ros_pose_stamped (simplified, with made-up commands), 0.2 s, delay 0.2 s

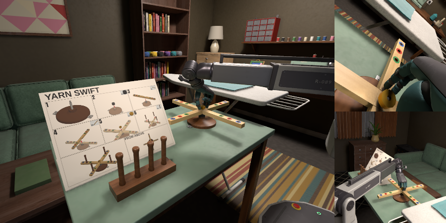R 639 235 97, 0 0 -100, -7 -100 0, 36, tips 10 23 121, 24 74 123, 6 74 123, -7 29 68, -17 30 59. Base. Camera 68 926 400, 73 -58 -36, -62 -79 0
pose: {position: {x: 0.6391, y: 0.2353, z: 0.0970}, orientation: {x: 0.999, y: -0.035, z: -0.001, w: 0.000}}
gripper: {position: 0.0359}
thumb: {thumb_x: 0.0103, thumb_y: 0.0230, thumb_z: 0.1212}
index: {index_x: 0.0244, index_y: 0.0738, index_z: 0.1228}
middle: {middle_x: 0.0061, middle_y: 0.0740, middle_z: 0.1227}
ring: {ring_x: -0.0074, ring_y: 0.0286, ring_z: 0.0678}
little: {little_x: -0.0167, little_y: 0.0302, little_z: 0.0590}
base: {forward: 0.0000, left: 0.0000, turn_left: 0.000}

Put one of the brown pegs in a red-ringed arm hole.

pose: {position: {x: 0.6389, y: 0.2352, z: 0.0994}, orientation: {x: 0.999, y: -0.035, z: -0.001, w: 0.000}}
gripper: {position: 0.0397}
thumb: {thumb_x: 0.0143, thumb_y: 0.0206, thumb_z: 0.1220}
index: {index_x: 0.0237, index_y: 0.0750, index_z: 0.1231}
middle: {middle_x: 0.0060, middle_y: 0.0754, middle_z: 0.1227}
ring: {ring_x: -0.0088, ring_y: 0.0304, ring_z: 0.0756}
little: {little_x: -0.0177, little_y: 0.0313, little_z: 0.0667}
base: {forward: 0.0000, left: -0.0001, turn_left: 0.000}
